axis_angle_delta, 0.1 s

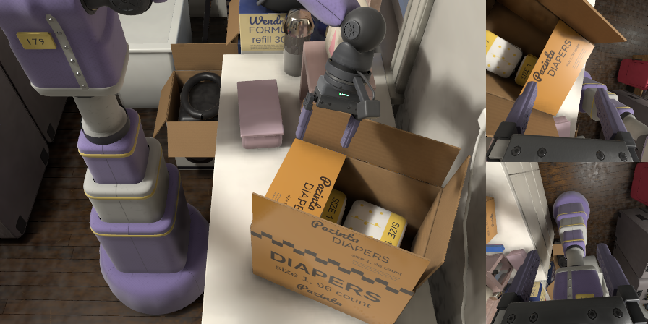R 379 2 510, 0 0 -100, 0 -100 0, 68. L 291 508 376, 39 -26 -89, 0 -96 28, 68. Camera 793 414 987, -59 -5 -81, -3 100 -4

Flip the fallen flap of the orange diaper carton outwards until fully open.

right position: -0.1 0.0 -0.5; rotation: 0.68 -0.73 0.05 0.1
left position: 0.0 -0.1 -0.5; rotation: 0.49 0.04 -0.87 0.1
